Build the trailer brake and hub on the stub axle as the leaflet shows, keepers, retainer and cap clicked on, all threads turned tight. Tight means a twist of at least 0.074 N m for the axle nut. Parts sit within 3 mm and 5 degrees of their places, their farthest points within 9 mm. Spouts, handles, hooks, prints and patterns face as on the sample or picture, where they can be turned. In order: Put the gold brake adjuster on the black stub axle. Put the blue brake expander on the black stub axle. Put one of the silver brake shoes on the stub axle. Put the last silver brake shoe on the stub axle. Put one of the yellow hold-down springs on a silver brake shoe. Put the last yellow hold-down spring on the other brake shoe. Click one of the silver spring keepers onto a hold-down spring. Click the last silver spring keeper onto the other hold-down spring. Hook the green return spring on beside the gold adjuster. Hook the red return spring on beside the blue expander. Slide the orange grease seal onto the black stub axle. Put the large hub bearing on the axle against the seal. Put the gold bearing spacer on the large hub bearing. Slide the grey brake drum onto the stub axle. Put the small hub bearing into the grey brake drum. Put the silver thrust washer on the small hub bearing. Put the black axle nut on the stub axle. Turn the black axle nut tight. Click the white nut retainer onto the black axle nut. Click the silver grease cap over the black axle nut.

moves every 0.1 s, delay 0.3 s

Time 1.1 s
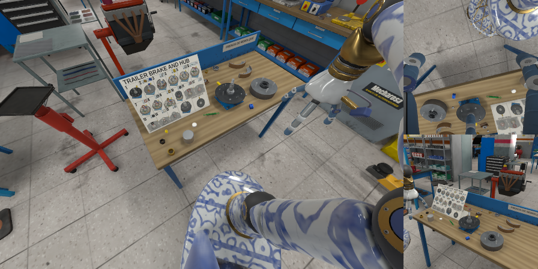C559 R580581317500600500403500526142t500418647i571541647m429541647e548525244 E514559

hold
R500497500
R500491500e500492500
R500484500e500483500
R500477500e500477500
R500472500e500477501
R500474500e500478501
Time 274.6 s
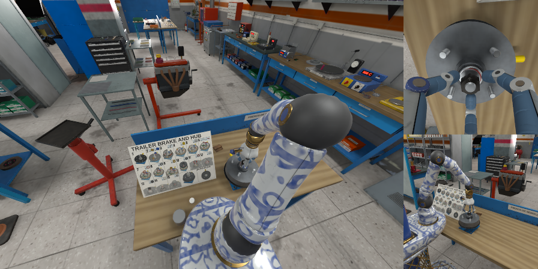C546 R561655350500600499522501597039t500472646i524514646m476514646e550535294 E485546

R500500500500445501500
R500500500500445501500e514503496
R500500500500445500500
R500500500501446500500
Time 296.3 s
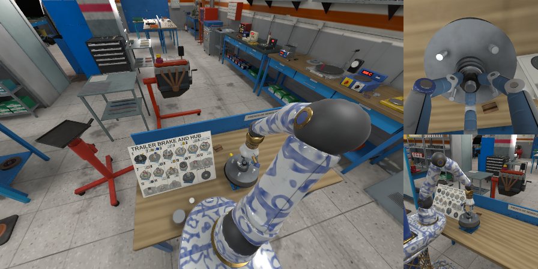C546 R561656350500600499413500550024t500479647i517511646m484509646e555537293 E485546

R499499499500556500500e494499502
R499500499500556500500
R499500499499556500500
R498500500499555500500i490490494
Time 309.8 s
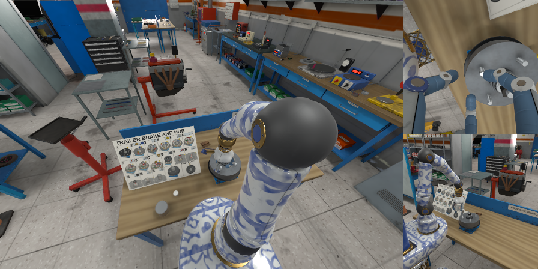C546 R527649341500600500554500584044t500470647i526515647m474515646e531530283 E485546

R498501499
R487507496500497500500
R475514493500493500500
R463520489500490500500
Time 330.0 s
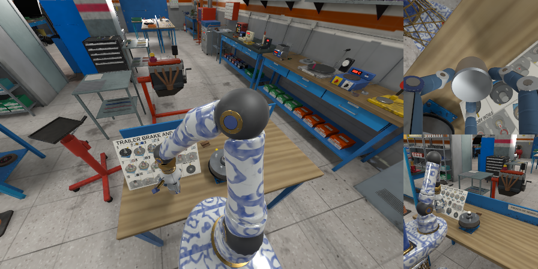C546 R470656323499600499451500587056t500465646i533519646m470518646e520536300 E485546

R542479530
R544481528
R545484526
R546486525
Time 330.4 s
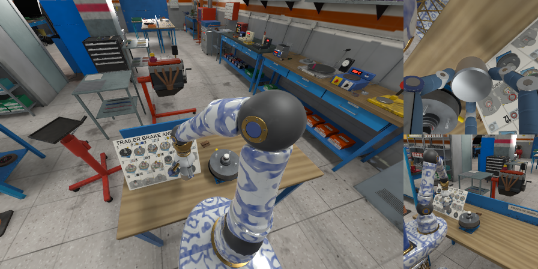C546 R486646336500600500451500587056t500465646i533519646m470518646e529532291 E485546

R548489524
R550491523
R550492521
R550492520
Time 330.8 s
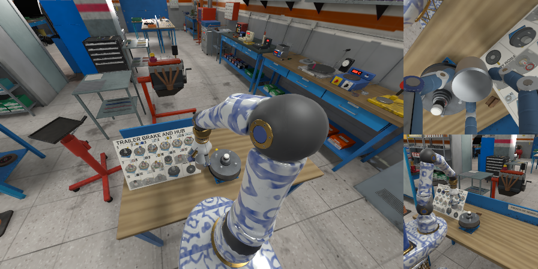C546 R505639346499600500451500587056t500465646i533519646m470518646e532531286 E485546

R547493520
R543495518
R533502514
R522510509
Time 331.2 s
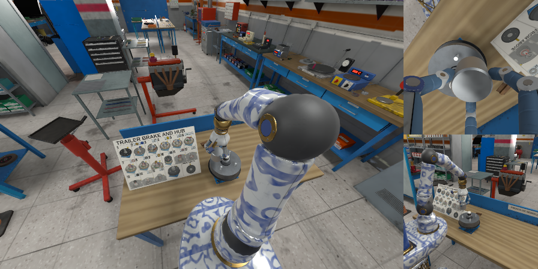C546 R526636355499600499451500587056t500465646i533519646m470518646e536531286 E485546

R511519505e514505512
R503525502
R500527500
R499524499
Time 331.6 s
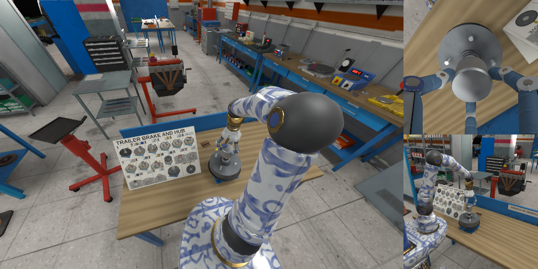C546 R538638360500600499451500587056t500465646i533519646m470518646e542533291 E485546

R499514499
R500505499
hold
hold
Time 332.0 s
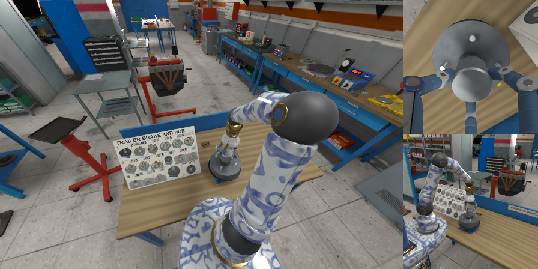C546 R538648360500600499451500587056t500465646i533519646m470518646e546536297 E485546

R500500500
R500501500
R500503500
R500504500
R500505500
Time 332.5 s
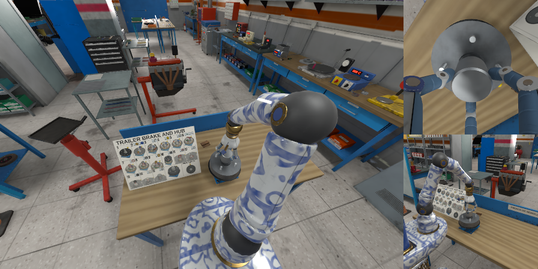C546 R539649360500600500451500587056t500465646i533519646m470518646e547536297 E485546

R500505500
R500505500
R500504500
R500504500
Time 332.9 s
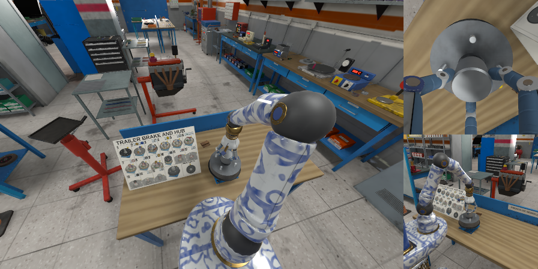C546 R539651360500600500451500587056t500465646i533519646m470518646e547536298 E485546

hold
R500502500
hold
hold
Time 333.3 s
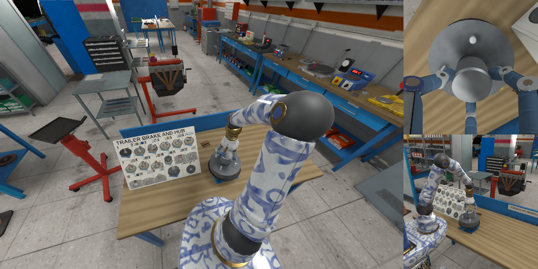C546 R539652360500600500451500587056t500465646i533519646m470518646e548537300 E485546

R500501500t500508498i490493497m510494497
Rt500499500i499500500m501500500
R500500500i501500500m499500500
R500499500t500499500i501501500m499501500
R500492500t500498500i501501500m498501500
R500486500t500498500i502501500m498501500
R500485500t500495500i504502500m495503500
R499489500
Ri501500500
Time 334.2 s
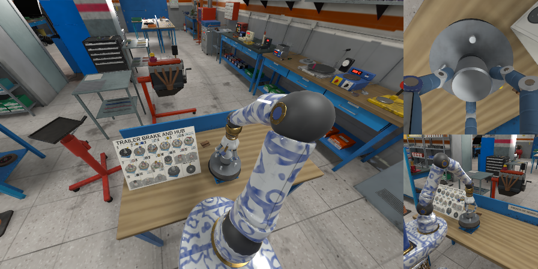C546 R539650360500600500451500587061t500462646i535521646m468519646e547537299 E485546

hold
R500500500m499500500
Rt500505500i496497500m505497500
R500499500t500511500i491495500m510494500
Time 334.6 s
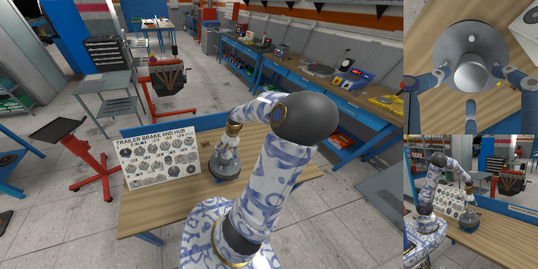C546 R538647360500600500451500587069t500458646i537522646m463522646e546535296 E485546

Rt500512500i490494500m510494500
Rt500512500i490494500m510494500
Rt500512500i490494500m510494500
Rt500511500i490494500m510494500
Rt500505500i491495500m504497500
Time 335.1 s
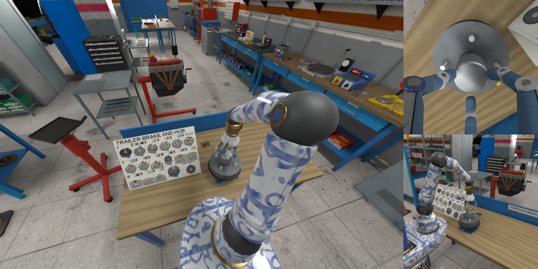C546 R538646360500600500451500587049t500468646i529517646m472516647e546535296 E485546

Rt500504500i496498500m504497500
Rt500502499i498499499m503498499
Rt500508497i492495496m511494496
Rt500501499i498499499m502499499
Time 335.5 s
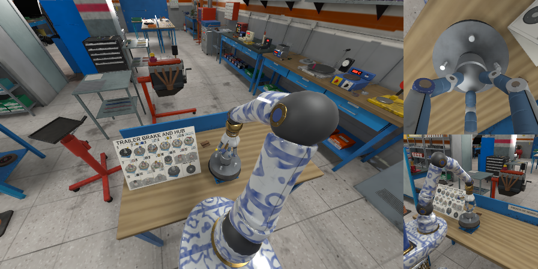C546 R538646360500600500451500587027t500479646i519511647m481511647e546535296 E485546

Rt500505498i492495497m507496497
Rt500497502i503502502m496502502
hold
hold
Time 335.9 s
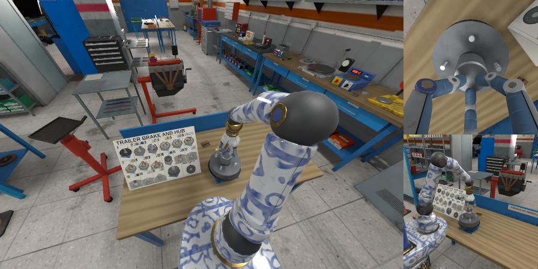C546 R538646360500600500451500587016t500484645i514508644m487507645e546535296 E485546

Rt500498501
R500501500
hold
hold
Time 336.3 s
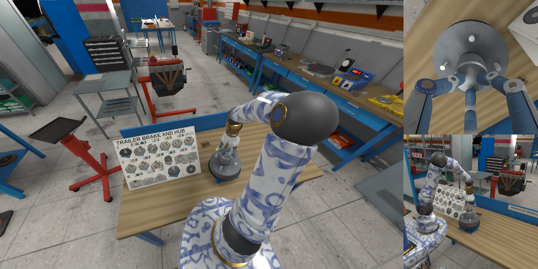C546 R538646360500600500451500587021t500481646i516509646m484509646e546535296 E485546

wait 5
R500501500
hold
R500502500
R500504500
R500506500
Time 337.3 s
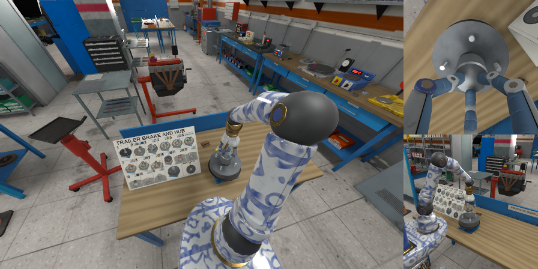C546 R538647360500600500451500587022t500481647i517510646m483509646e546535296 E485546

R500508500
R500511500
R500513500i500500501m500500501
R500514501
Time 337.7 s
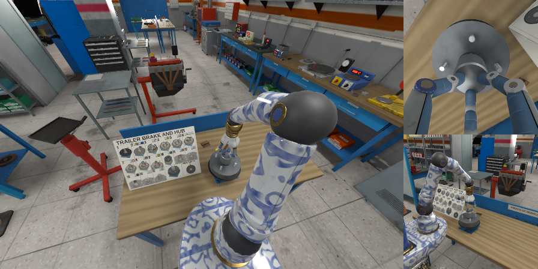C546 R538648360500600500451500587022t500481646i517510646m483509646e546536297 E485546

Rt500503499i495497498m505497498
Rt500508497i490494496m510494496
Rt500512496i485492493m515492493
Rt500513494i485491491m516490491
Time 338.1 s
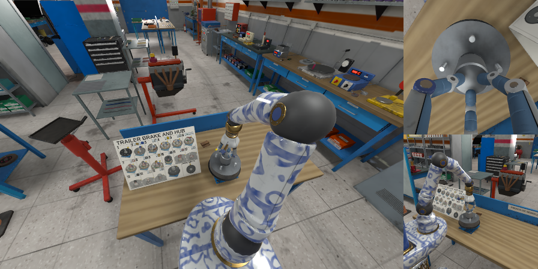C546 R538648361500600500451500587022t500481646i517510646m483510646e546536299 E485546

R498506504t500506498i494496496m506496496
R497497505t500485504i515509505m485509505
R498482503t500462507i537523507m462523507
R500467500t500457505i544526506m456527506
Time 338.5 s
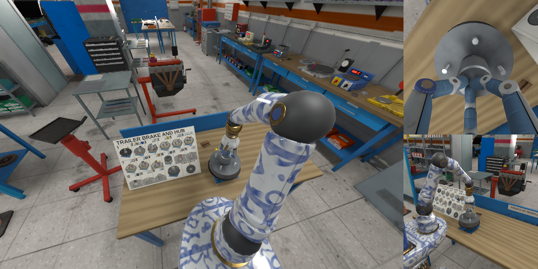C546 R539649360501600499451502587000t500489641i506502640m494502640e546536299 E485546

R500460500t500466501i534520502
R500460501m482511499
R500465501
R500472500
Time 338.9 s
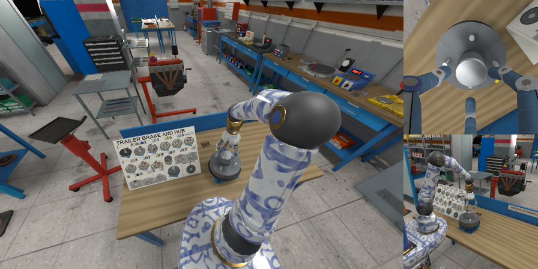C546 R538638360500600500451500587087t500448648i545526648m455526648e542533292 E485546

R500482500
hold
hold
hold
